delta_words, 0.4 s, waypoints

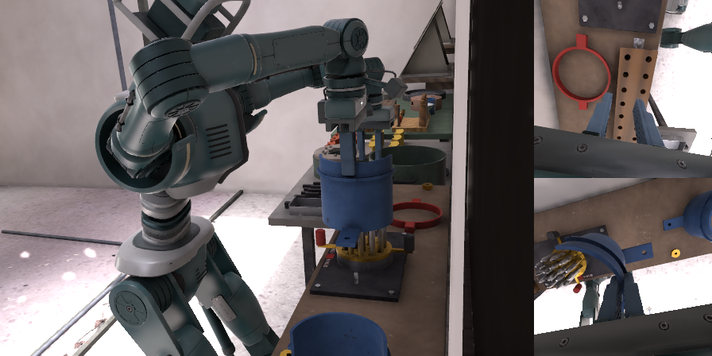R 116 263 860, 0 100 0, -33 0 -94, 6. L 227 369 1286, 0 100 1, -90 0 44, 30. Base. Camera 540, -3 30 95, 100 8 0

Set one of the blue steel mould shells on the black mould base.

R right 25 down 61 away 103 tipright 1 close 5 L left 1 tipaway 0
